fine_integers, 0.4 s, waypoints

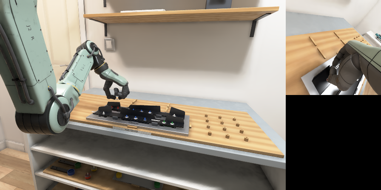R 533 165 71, 6 9 -99, 73 -69 -2, 1, tips 22 41 128, 24 70 131, 8 53 84, -13 49 75. Base. Camera -8 -375 312, 78 56 -27, 59 -81 3
53277,16501,7087,-28263,-12143,-1349,108,2193,4101,12840,2417,6962,13123,815,5276,8447,-1323,4853,7510,0,0,0

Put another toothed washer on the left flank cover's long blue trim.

52385,7800,6827,-28372,-12056,-1197,0,2190,4305,12758,2408,6807,13046,807,5266,8486,-1326,4854,7501,-3,0,1
